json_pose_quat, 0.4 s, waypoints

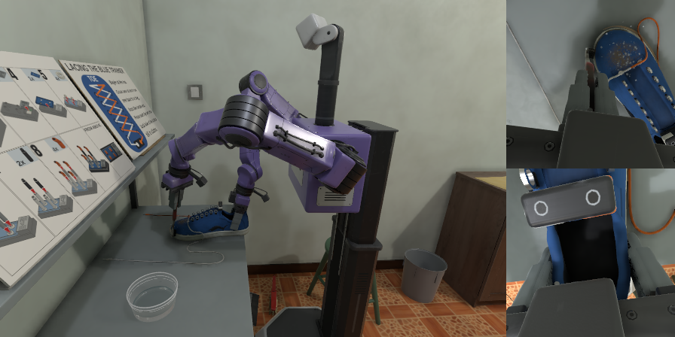R 349 -45 44, 28 3 -96, 8 -100 -1, 73. L 548 39 157, 21 -16 -96, -58 -81 1, 9. Base. Camera 321 885 567, -4 -95 -31, -100 4 2
{"right": {"position": [0.349, -0.045, 0.044], "rotation": [0.009, -0.989, -0.039, -0.144], "gripper": 0.073}, "left": {"position": [0.548, 0.039, 0.157], "rotation": [0.046, 0.944, -0.301, 0.126], "gripper": 0.009}, "base": [0.000, 0.000, 0.000]}

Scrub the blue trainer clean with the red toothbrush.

{"right": {"position": [0.350, -0.045, 0.037], "rotation": [0.008, -0.989, -0.044, -0.140], "gripper": 0.063}, "left": {"position": [0.523, 0.044, 0.157], "rotation": [0.051, 0.996, -0.050, 0.060], "gripper": 0.000}, "base": [0.000, 0.000, -0.001]}
